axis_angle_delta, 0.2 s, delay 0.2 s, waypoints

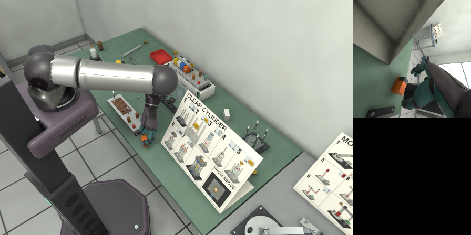R 296 -129 60, -43 29 -85, -58 -81 1, 76, tips 15 2 124, 24 92 125, 7 92 126, -10 40 66, -21 39 59. Base. Camera -189 -688 1009, 52 40 -75, 61 -79 0

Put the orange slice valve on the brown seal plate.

position: 0.0 0.2 -2.9; gripper: 5.8; thumb: 0.0 0.9 0.0; index: 0.0 -0.9 0.0; middle: 0.0 -0.9 0.0; ring: 0.0 0.0 0.0; little: 0.0 0.0 0.0
